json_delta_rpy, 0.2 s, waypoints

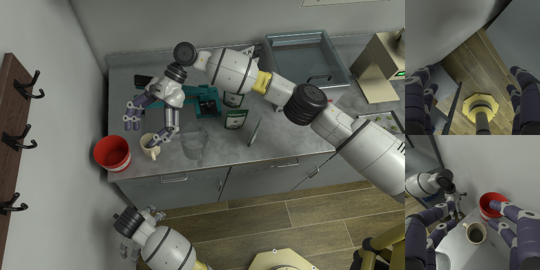R 1002 -165 1104, 9 82 -57, 99 -12 -2, 94, tips 29 -60 235, 29 60 235, -29 60 235, -29 -59 235. L 875 137 704, 0 0 -100, 0 -100 0, 202, tips 29 117 235, 29 -117 234, -29 -117 234, -29 117 234. Camera 602 166 2019, 19 -42 -89, -88 -48 4

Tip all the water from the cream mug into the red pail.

{"right": {"position": {"x": 6.8, "y": 0.7, "z": -1.2}, "rotation": {"roll": -1.0, "pitch": -0.9, "yaw": -1.3}, "grip": 0.47, "thumb": {"thumb_x": 0.0, "thumb_y": 0.2, "thumb_z": 0.0}, "index": {"index_x": 0.0, "index_y": 0.3, "index_z": 0.0}, "middle": {"middle_x": 0.0, "middle_y": 0.3, "middle_z": 0.0}, "ring": {"ring_x": 0.0, "ring_y": -0.4, "ring_z": 0.0}}, "left": {"position": {"x": 0.0, "y": -0.2, "z": 0.2}, "rotation": {"roll": -0.1, "pitch": -0.1, "yaw": 0.0}}}
